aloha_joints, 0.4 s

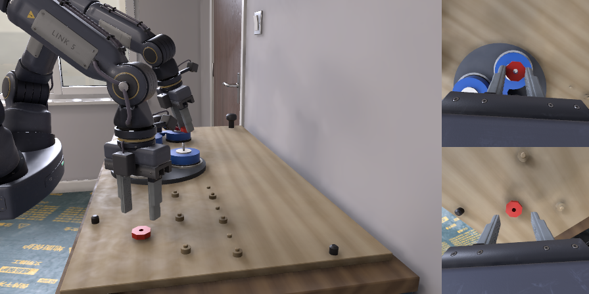R joints 32 24 4 95 -24 53 -67, 421 -442 74, 0 0 -100, 79 -61 0, 53. L joints -52 54 -27 76 -15 55 67, 543 -43 136, 30 15 -94, 45 -90 0, 33. Torso joints 518. Base. Camera 448 -1061 358, 18 95 -27, 98 -19 0
[-0.908, 0.944, -0.476, 1.324, -0.256, 0.963, 1.167, 0.30, 0.555, 0.420, 0.069, 1.660, -0.422, 0.933, -1.173, 0.49, 0.518, 0.000, 0.000, 0.000]

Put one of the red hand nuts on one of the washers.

[-0.905, 0.943, -0.477, 1.328, -0.257, 0.959, 1.164, 0.00, 0.551, 0.420, 0.070, 1.662, -0.423, 0.932, -1.167, 0.49, 0.518, 0.000, 0.000, 0.000]
